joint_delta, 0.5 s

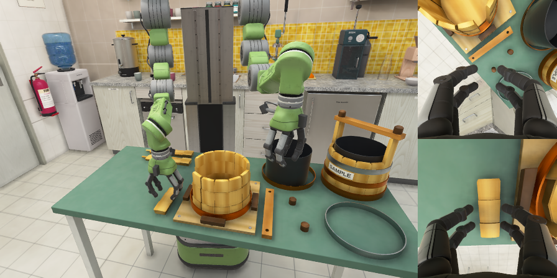R joints -10 1 29 59 34 -108 -34, 501 -125 841, 0 0 -100, 20 98 0, 49, tips 18 -32 146, 18 33 147, -18 33 146, -18 -32 147. L joints 6 18 35 60 118 150 63, 584 252 1036, 0 0 -100, -66 75 0, 34, tips 19 25 147, 18 -25 147, -18 -25 147, -18 25 147. Torso joints 843. Base. Camera 1169 96 1370, -90 -8 -43, -7 100 -4

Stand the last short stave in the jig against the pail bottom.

R498516476481487538479501t500500500m500499500r500501500 L500500500500500500500501t500500500i500500500m500500500r500500500 B500500500
